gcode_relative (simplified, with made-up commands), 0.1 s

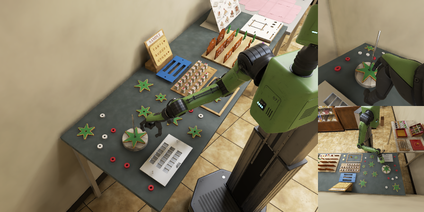R 449 -317 96, 31 22 -93, 66 -75 4, 40, tips 15 9 116, 15 84 117, 6 44 73, -10 40 65. Base. Camera 702 373 1159, -26 -60 -76, -92 39 1

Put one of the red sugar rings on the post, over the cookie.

G91 G1 X22.3 Y9.1 Z5.7 A0.4 B-0.6 C0.6 S39.5
